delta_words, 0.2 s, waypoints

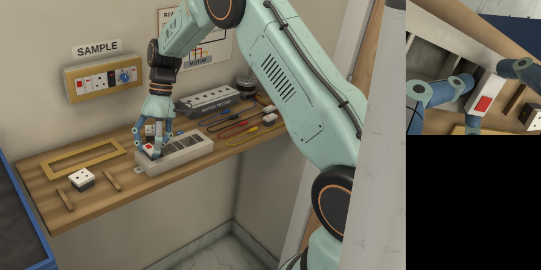R -103 570 771, -8 92 -38, -75 -31 -59, 36, tips 0 -8 145, 31 16 146, -30 16 145. Base. Camera 1470, 3 56 83, 100 -5 0

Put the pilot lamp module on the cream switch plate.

R down 1 near 1 tipnear 1 open 46t500466502i507506500m477514500 B500500500
